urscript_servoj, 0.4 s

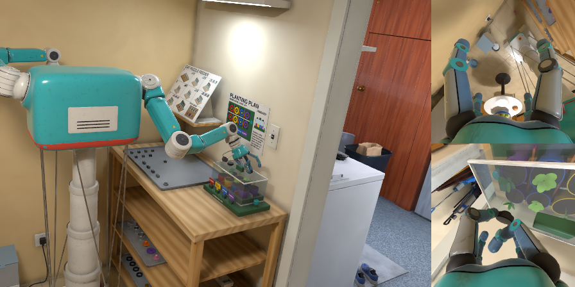R joints -53 9 75 105 20 -83 -29, -284 -691 183, -45 -40 -80, 68 -73 -1, 28, tips 0 -20 123, -17 0 79, 0 22 127, -51 0 123. L joints 92 34 -71 97 -83 92 -8, 414 51 366, 0 0 -100, 0 -100 0, 126, tips 0 73 123, 73 0 123, 0 -73 123, -73 0 123. Torso joints 668. Base. Camera -1593 418 872, 78 -54 -32, -53 -84 12
servoj([-0.9167, 0.1578, 1.3126, 1.8411, 0.3548, -1.4410, -0.5086]) # right
rq_move(199) # right
set_thumb([0.000, -0.020, 0.123]) # right
set_index([-0.017, 0.000, 0.079]) # right
set_middle([0.000, 0.022, 0.127]) # right
set_ring([-0.051, 0.000, 0.123]) # right
servoj([1.6049, 0.5947, -1.2352, 1.6978, -1.4437, 1.6111, -0.1394]) # left
rq_move(0) # left
set_thumb([0.000, 0.073, 0.123]) # left
set_index([0.073, 0.000, 0.123]) # left
set_middle([0.000, -0.073, 0.123]) # left
set_ring([-0.073, 0.000, 0.123]) # left
set_torso([0.668])
set_base([0.000, 0.000, 0.0000])

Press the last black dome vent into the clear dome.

servoj([-0.9161, 0.1533, 1.3091, 1.8266, 0.3503, -1.4202, -0.5130]) # right
rq_move(228) # right
set_thumb([0.000, -0.017, 0.121]) # right
set_index([-0.018, 0.000, 0.079]) # right
set_middle([0.000, 0.015, 0.125]) # right
set_base([0.000, 0.000, -0.0001])
